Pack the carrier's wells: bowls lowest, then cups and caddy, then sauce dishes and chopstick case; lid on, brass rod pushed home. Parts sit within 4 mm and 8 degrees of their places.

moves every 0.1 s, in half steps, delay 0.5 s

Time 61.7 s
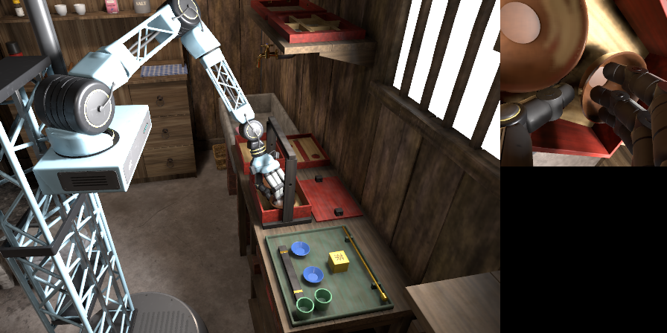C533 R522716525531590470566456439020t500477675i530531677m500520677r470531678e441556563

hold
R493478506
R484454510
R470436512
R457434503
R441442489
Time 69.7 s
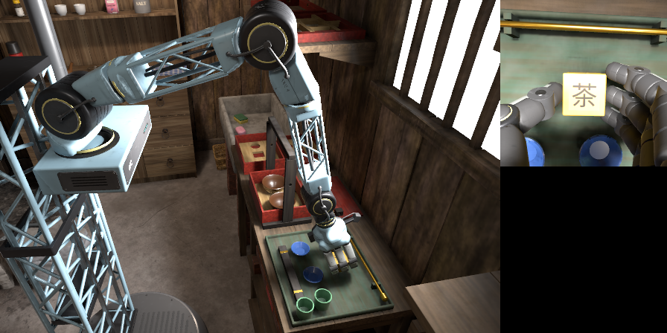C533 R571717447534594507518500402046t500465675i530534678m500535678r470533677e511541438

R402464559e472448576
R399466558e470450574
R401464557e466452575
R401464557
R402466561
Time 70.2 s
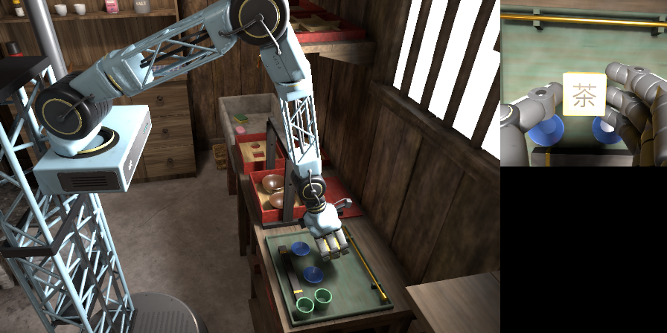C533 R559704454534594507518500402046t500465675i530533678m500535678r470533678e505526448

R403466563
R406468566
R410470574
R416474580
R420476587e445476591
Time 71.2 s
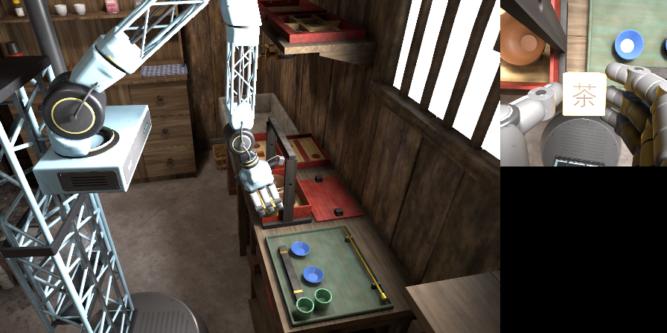C533 R512688487534594506518500402046t500465675i530533678m500535678r470533678e485506487

R466496613e424498586
R474498612500498500500e423502583
R478500613e422506579
R482502612e426512573
R488504613e426516571
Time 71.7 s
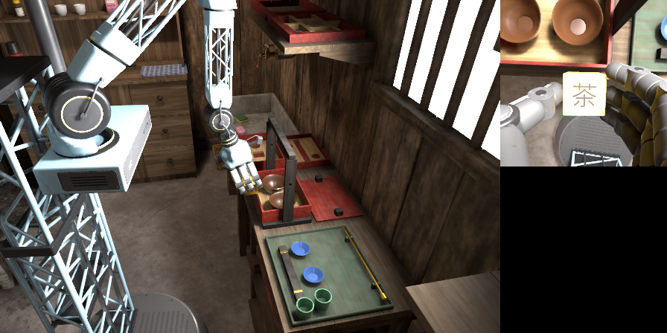C533 R497684512534594506518500402046t500465675i530533678m500535678r470533678e467503511

R494506609e422524572
R498510610e417532576
R503512613e413540579
R510516615e413552579
R518520615e415564576
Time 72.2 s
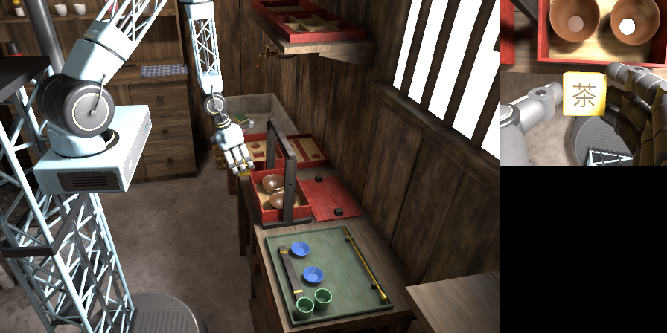C533 R491684541534594506519500402046t500465675i530533678m500535678r470533678e448505531

R526524613e424574572
R534526611e435582567
R537530610e448588561
R541534607e463594555
R545534606e475596548
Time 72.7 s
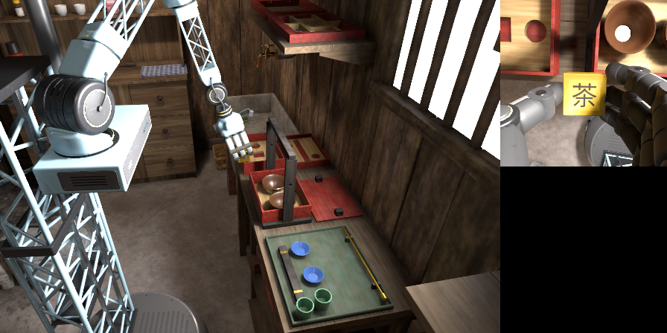C533 R492687569533594506519500402046t500465675i530533678m500535678r470533678e426516550

R544536602e486598541
R538544587e498594532
R531554568
R520556538
R512550515
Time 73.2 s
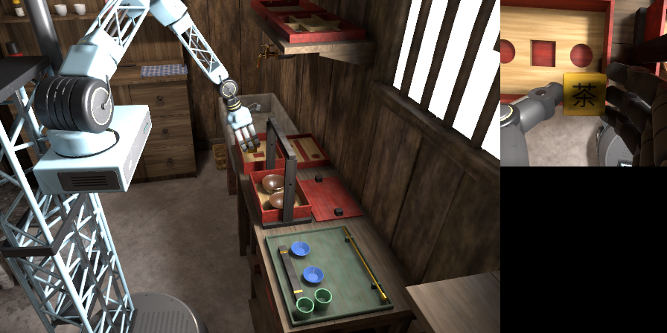C533 R500695597533594506519499402046t500465675i530533678m500534678r470533678e413539566

R504530501
hold
hold
R499498498502500499500
hold
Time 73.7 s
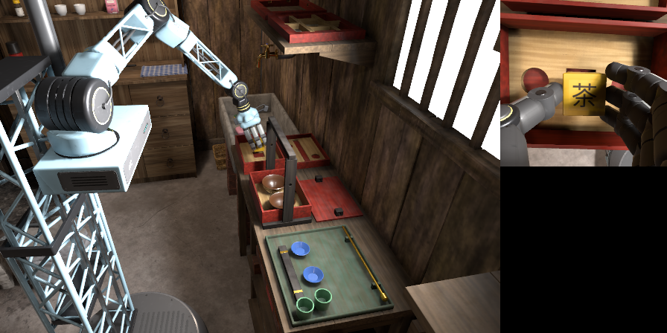C533 R508707615533594506519499402046t500465675i530533678m500534678r470532678e414560572

hold
R500502500499502502500
R500506500498504507500
R501514502498504507500
R502520499499504504500
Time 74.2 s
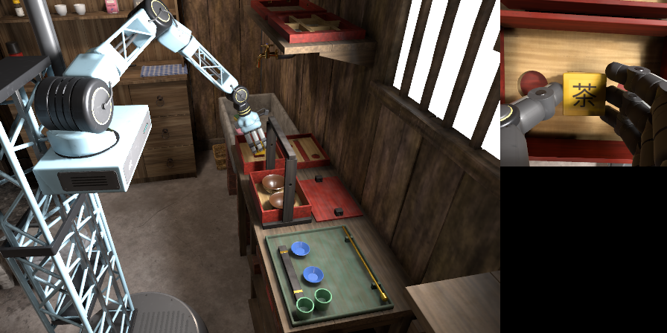C533 R508710615534594507519500402046t500465675i530533678m500534678r470533678e415560572

R500524500
R500520500
R500514500
hold
hold
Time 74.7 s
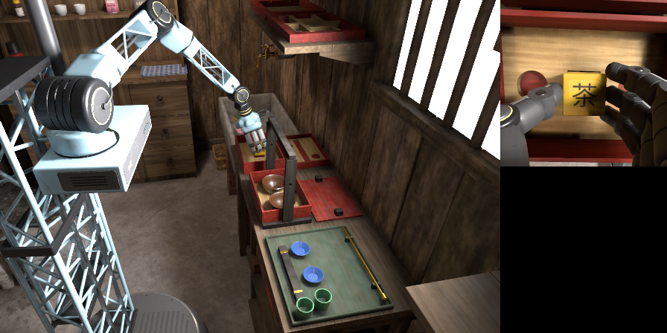C533 R508712615531595505517500401046t500465675i530533678m500534678r470533678e417563572

hold
hold
Rt500509498i500494499m500493499r500496499
Rt500503500i500498500m500498500r500499500
Rt500499500i500501500m500501500r500501500
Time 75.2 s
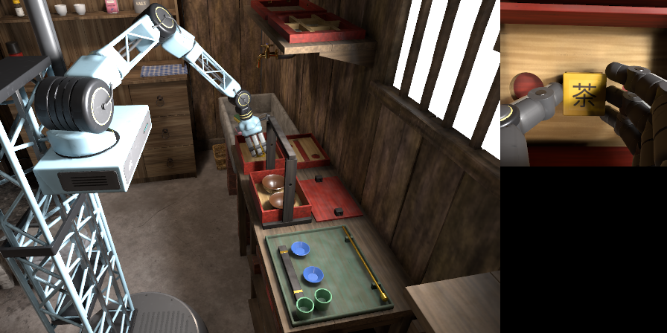C533 R508716615530595505516500401046t500465675i530533678m500534678r470533678e417566572

hold
Ri500501500m500501500r500501500
Rt500499500i500501500m500501500r500501500
Rt500497500i500503500m500503500r500503500
Rt500495500i500505500m500504500r500505500
Ri500504500r500504500
Rm500501500r500503500
R499496498
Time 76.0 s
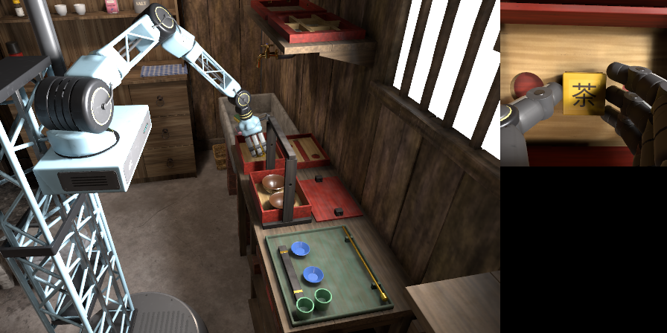C533 R508716615530595505516500401049t500463676i530535678m500536678r470534678e417566572

R498484499
R498466501
R496454499
R496450499
R496456499
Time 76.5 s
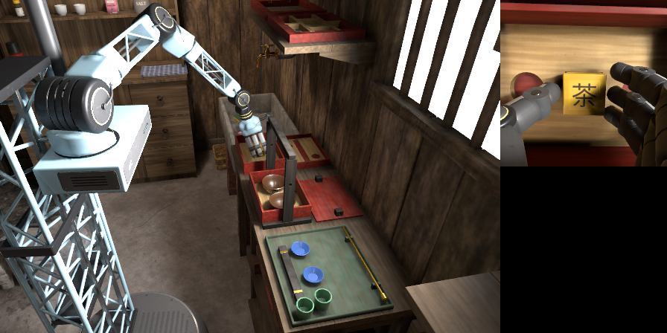C533 R508716615530595505516500401057t500459676i530539678m500539678r470539678e417566572

R498466499
R499480498
hold
hold
R500500500
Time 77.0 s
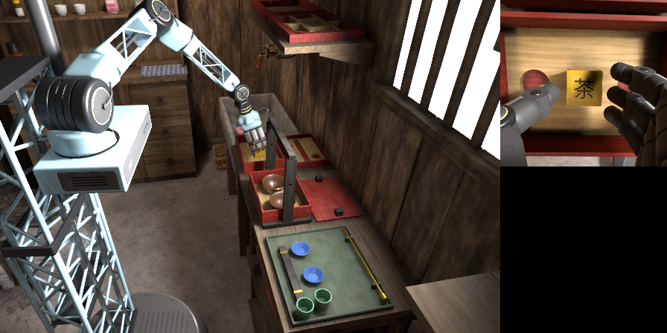C533 R507706615530595505516500401057t500459676i530539678m500539678r470539678e415557571

hold
hold
hold
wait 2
R493494473t500499500i500501500m500501500r500501500
R485490444499498498500
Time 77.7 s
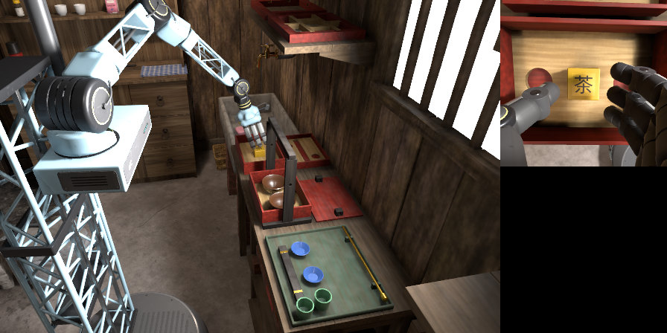C533 R507703615530595505516500401057t500459676i530539678m500539678r470539678e414556571

R477484415
R473482398498498499500
R473482389
R472484387496496501500
R476484386
R482486387498498499500
R488488385498498499500
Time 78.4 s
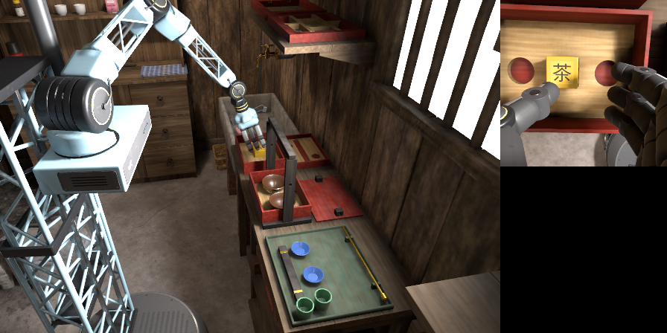C533 R503700600532595505517499402059t500458676i530540678m500540678r470540678e416544567

R492490384
R496490383498498501500
R500492382498496499500
R504494383
R509496384498498501500
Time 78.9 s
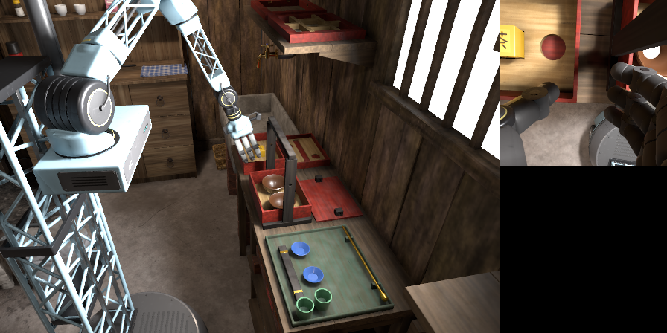C533 R498697572533594504520497402059t500458676i530540678m500540678r470540678e431525554

R515496384498498501500e582484427
R517498384e574490429
R519498385498498499500e575494424
R524500386498498499500
R527500385498496499500
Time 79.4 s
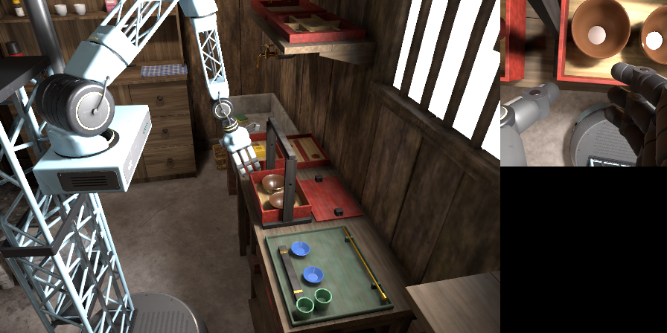C533 R498694543534594504522496403059t500458676i530540678m500540678r470540678e457515534

R528500387
R530500388498498499500
R535500389498498499500e552502414
R537500389498498499500e547502413
R539500390498498499500e544502408
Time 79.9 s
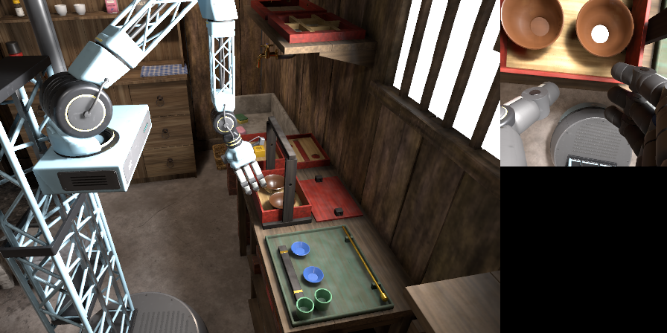C533 R503694514535594503525494403059t500458676i530540678m500540678r470540678e476513514

R539500390e541502404
R542500394499498498500e536502401
R547498395499496498500e530500401
R548500394498496499500
R551500395
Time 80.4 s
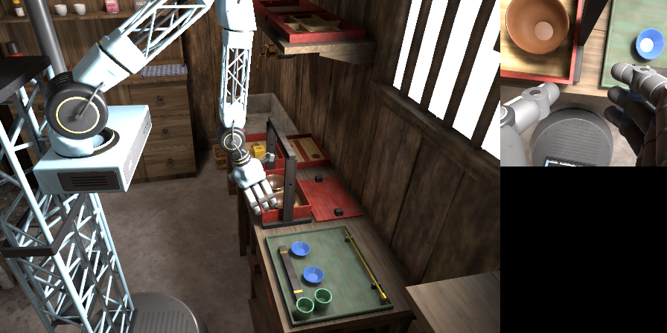C533 R512694486536593502527492404059t500458676i530540678m500540678r470540678e489514491

R553500397499498498500
R553498397499498498500
R553498397499496498500
R554500399497498497500e503506410
R553500397497498497500e502508413
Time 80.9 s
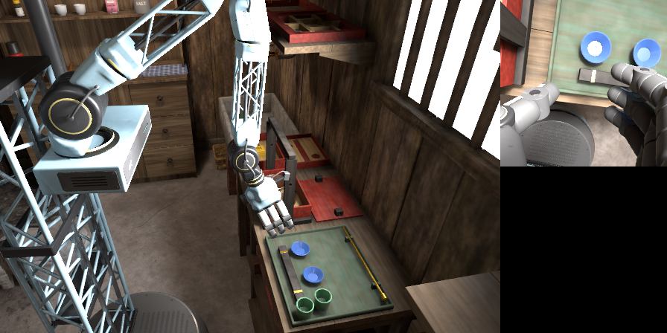C533 R524694460537593502529490405059t500458676i530540678m500540678r470540678e496514466

R553500397e497508410
R553500397499498498500e493510403
R551508404499496498500
R546516417
R533526444
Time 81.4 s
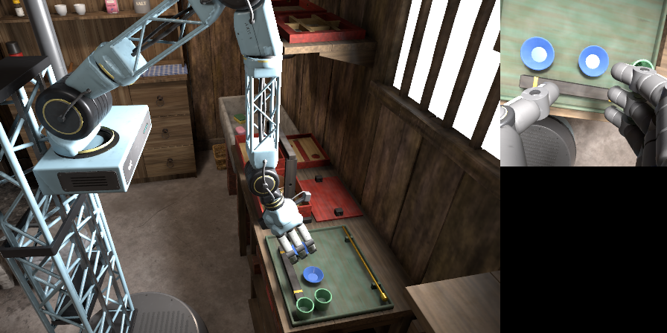C533 R537694434539592502531489406059t500458676i530540678m500540678r470540678e498515441

R519532470499500498500
R508524492
hold
R500500500
hold
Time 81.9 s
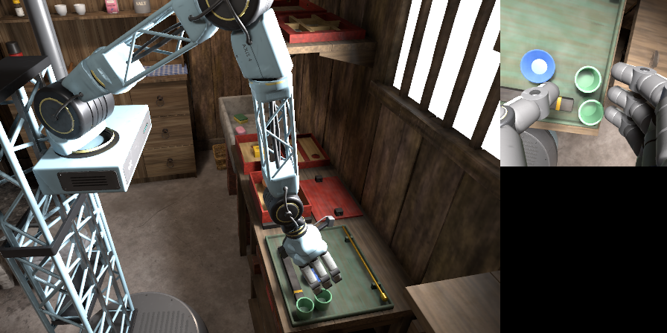C533 R549697412539592502533488406059t500458676i530540678m500540678r470540678e497520418

hold
hold
R501500502
hold
R501500502
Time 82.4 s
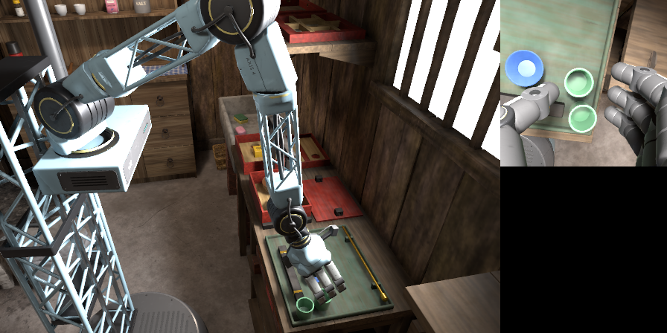C533 R550700411540592502533488406059t500458676i530540678m500540678r470540678e498523418

hold
hold
R502516501
R504536501
R506550500
R508552498
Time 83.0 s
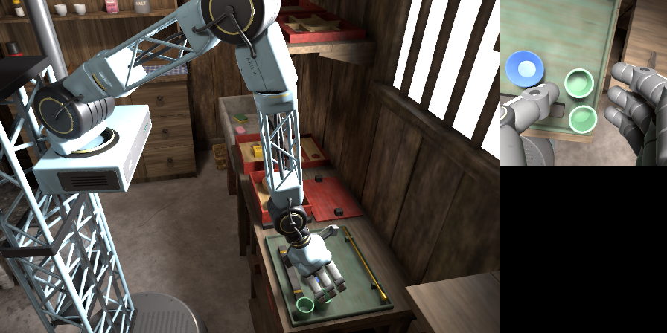C533 R551700411540592502533488406059t500458676i530540678m500540678r470540678e499523418

R506546498
R504540501
R502532501
R504524501
R502514499e510514514
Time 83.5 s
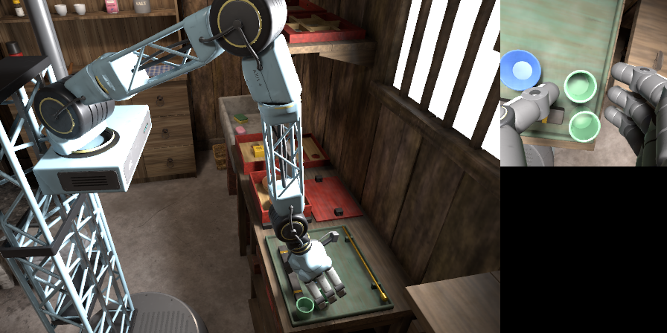C533 R552709411540592502533488406059t500458676i530540678m500540678r470540678e503531418

Re506506513
hold
R499500498498500501500
R499500498
hold
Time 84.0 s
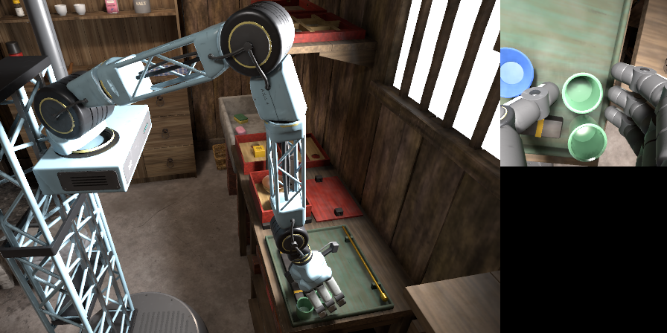C533 R553716411540592502533488406059t500458676i530540678m500540678r470540678e506539418

hold
Rt500503500i500497500m500497500r500497500
Rt500505500i500495500m500495500r500496500
Rr500496500
Rt500505500i500495500m500495500r500496500
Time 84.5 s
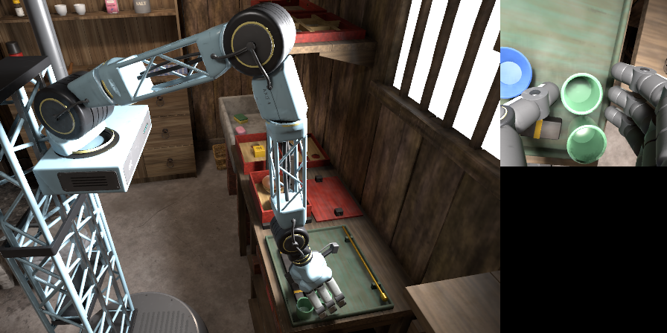C533 R553717411540592501533487407059t500458676i530540678m500540678r470540678e507539420

Rt500505500i500495500m500495500r500496500
Rr500496500
Rt500501500i500499500m500499500r500500501
Rt500505499i500499500m500497500r500499500
Rt500509498i500497499m500495499r500497499
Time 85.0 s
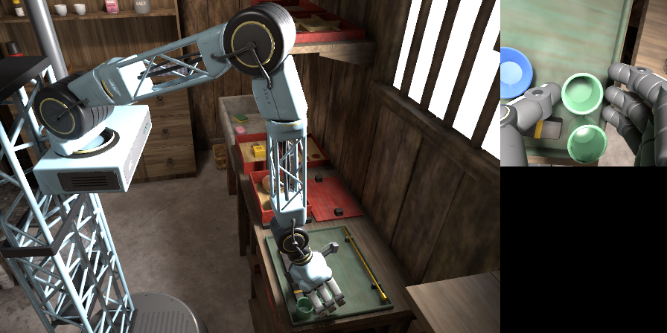C533 R553717411540592501533487407050t500462676i530535678m500535678r470536678e507539420

Rt500511497i500496499m500494498r500496499
R499486502t500511497i500495499m500492498r500495499
R497462505t500508498m500490498
R487444520500496500500t500506499m500491499
R469442546500490500500t500504499m500492498
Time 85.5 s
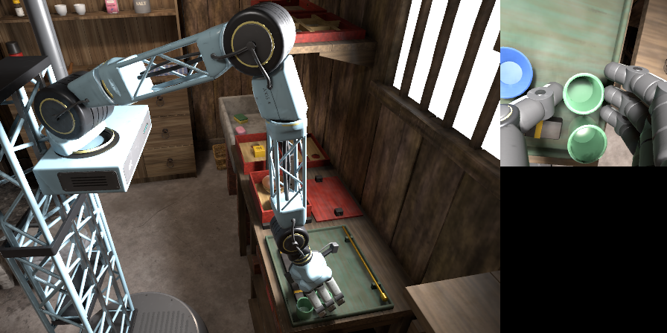C533 R553717411540592501533487407045t500466676i530532678m500534678r470533678e507539420

R453450572500486500500t500503500i500501501m500492499r500501501
R447458589500484500500t500502500m500493499
R442464594500484500500t500502500i500502501m500494499r500502501
R440466593501484502500t500502500
R440464593501482502500t500501500i500502500m500495499r500502500e485460568
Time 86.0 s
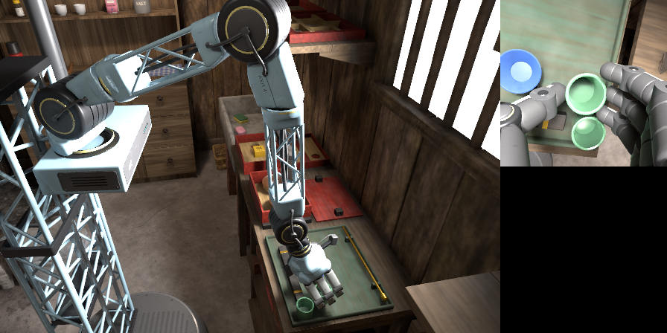C533 R550708415540592503536487408044t500468675i530527677m500535679r470528677e503530423

R440464593501482502500m500496499e482462573
R440466594502482499500t500501500
R443466596502482499500i500501500
R443468598501482502500m500495499
R446470599501482502500t500503499
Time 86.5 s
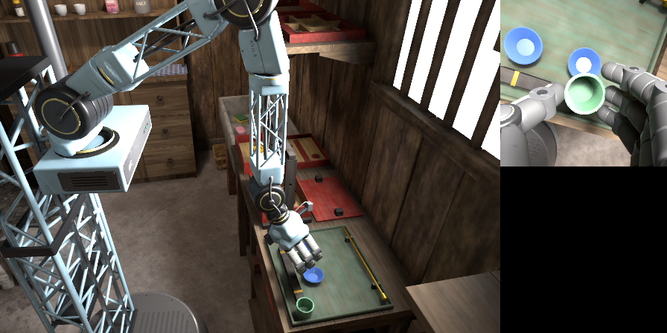C533 R535698438539592508549487414045t500466676i530529678m500534678r470530678e500518440

R449474603500482500500i500499500r500499500
R453476604500482500500e472476582
R455480605500482500500m500495499e470480582
R458482608501482502500e467482579
R461486610502482501500e465486578
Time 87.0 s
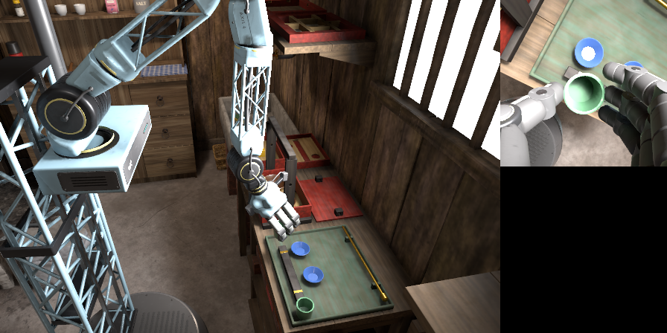C533 R521689463537592514561487422045t500465676i530530678m500534678r470531678e494510458

R465488609502482499500e465488578
R467490610500482500500e464492576
R472492613500482500500e464492574
R473496615501482502500e463496572
R474498614500482500500e462500568
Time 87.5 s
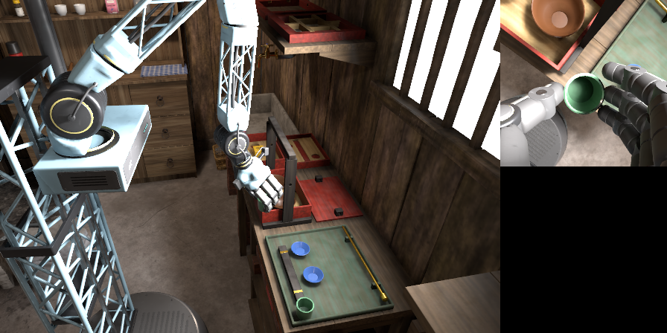C533 R510684489534592520573487433045t500466676i530530678m500534678r470531678e487505479

R478498613502482499500m500496499e462502566
R478500613502482499500e463504562
R478500613500482500500e464504559
R478500613500482500500e463506557
R479500615500482500500e465508555
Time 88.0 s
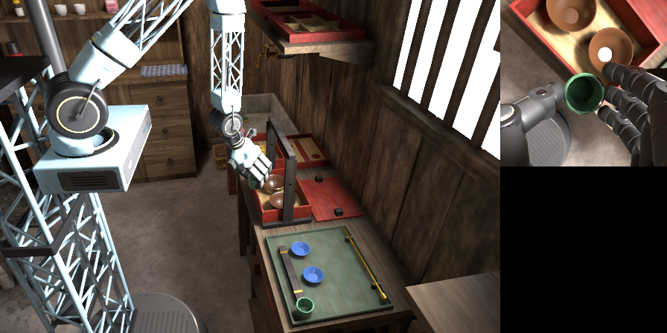C533 R502683518531592525582487445045t500466676i530530678m500534678r470531678e477503498

R483502614502484499500e468512552
R487504615502484499500
R491508614500482500500
R493510616500482500500
R498512616502482499500
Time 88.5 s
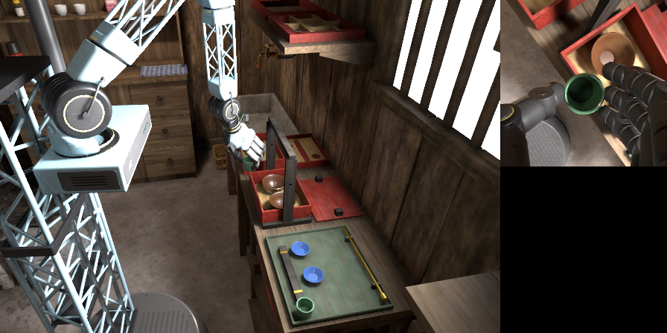C533 R497683547527592529590487458045t500466676i530530678m500534678r470531678e468505513

R502516615502482499500
R509520613500482500500
R513522612500482500500
R519526611502482499500
R521528610502482499500
